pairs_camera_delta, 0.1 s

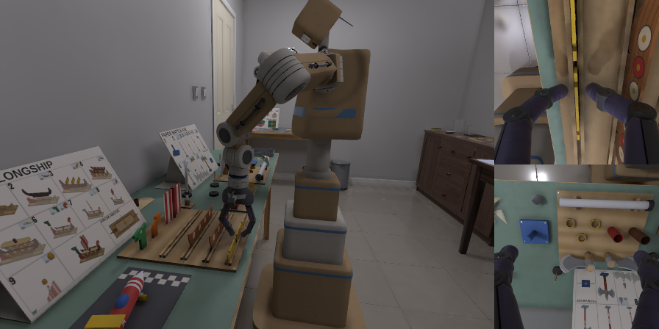R 73 -273 1506, -2 97 25, -18 24 -95, 126, tips 0 -74 146, 0 74 147. L -28 202 799, -1 97 25, -99 -5 16, 19, tips 0 18 146, 0 -17 147. Base. Camera 423, 2 -97 -25

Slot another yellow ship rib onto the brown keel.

R: position x=+0 y=+0 z=+0 rotation rx=-0.1 ry=+0.0 rz=+0.0 index index_x=+0 index_y=+0 index_z=+0 | L: position x=+0 y=+0 z=+0 grip=-9 thumb thumb_x=+0 thumb_y=-4 thumb_z=+0 index index_x=+0 index_y=+5 index_z=+0 | base forward=+0 left=+0 turn_left=+0.0
